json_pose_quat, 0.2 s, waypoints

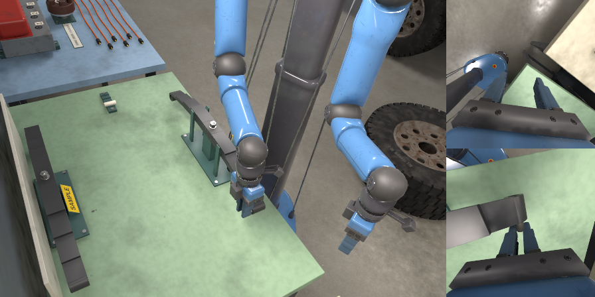R 399 130 912, 5 10 -99, 41 91 11, 16. L 350 411 992, 0 1 -100, 100 0 0, 58. Base. Camera 977 365 1775, -61 -35 -71, -59 80 10
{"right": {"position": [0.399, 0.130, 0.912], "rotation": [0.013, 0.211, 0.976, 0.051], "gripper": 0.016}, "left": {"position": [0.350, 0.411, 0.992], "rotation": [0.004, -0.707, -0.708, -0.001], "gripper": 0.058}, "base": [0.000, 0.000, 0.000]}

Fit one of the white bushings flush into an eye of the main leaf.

{"right": {"position": [0.394, 0.132, 0.912], "rotation": [0.012, 0.211, 0.976, 0.051], "gripper": 0.010}}
